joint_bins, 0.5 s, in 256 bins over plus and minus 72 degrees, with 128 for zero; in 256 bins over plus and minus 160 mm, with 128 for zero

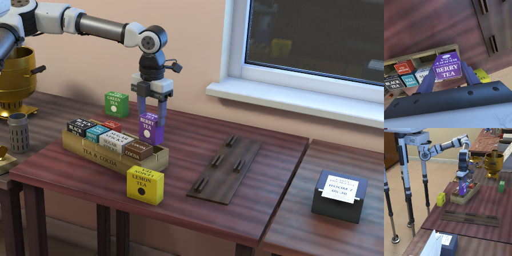R joints -27 109 92 104 72 84 -69, 682 -217 153, 1 0 -100, -11 -99 0, 59. Torso joints 565. Base. Camera -468 -976 750, 80 44 -41, 50 -86 5

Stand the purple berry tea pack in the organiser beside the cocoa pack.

129 124 134 130 134 123 126 133 128 128 128 128
